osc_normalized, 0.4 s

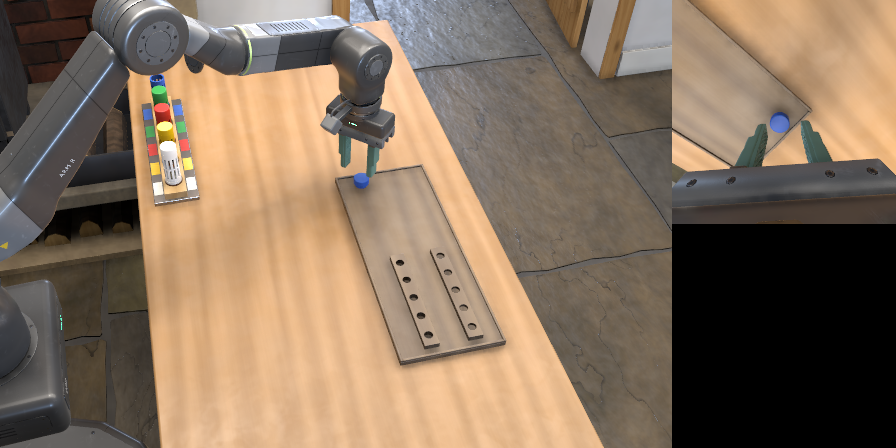R 722 176 57, -1 0 -100, -69 73 0, 41. Base. Camera 359 -895 1040, 20 68 -71, 96 -28 0

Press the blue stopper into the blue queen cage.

[0.025, -0.023, -0.020, 0.000, 0.000, 0.000, 0.25, 0.000, 0.000, 0.000]
